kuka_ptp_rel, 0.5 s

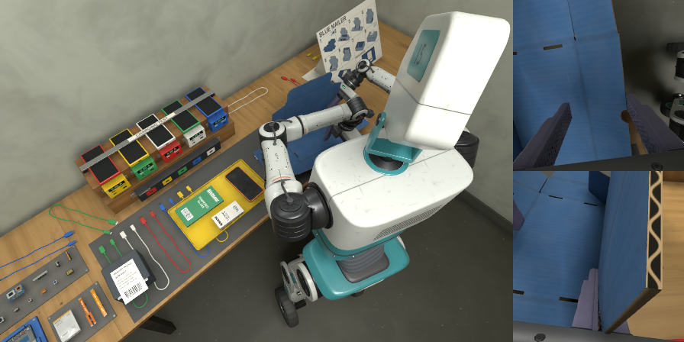R joints 61 34 -63 47 -66 82 -96, 558 -180 40, -9 73 -68, 99 13 1, 3. L joints 73 -12 -89 81 -115 94 10, 377 -136 54, 14 3 -99, -98 -13 -15, 78. Torso joints 388. Base. Camera -178 415 1049, 49 -19 -85, -38 -93 -1

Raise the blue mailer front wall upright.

R: PTP_REL {A1 0.03, A2 -0.09, A3 0.01, A4 -0.18, A5 -0.02, A6 0.06, A7 -0.06}
R: GRIP(0.0)
L: PTP_REL {A1 2.54, A2 0.32, A3 -2.44, A4 -5.55, A5 -4.10, A6 -3.75, A7 -4.48}
L: GRIP(85.4)
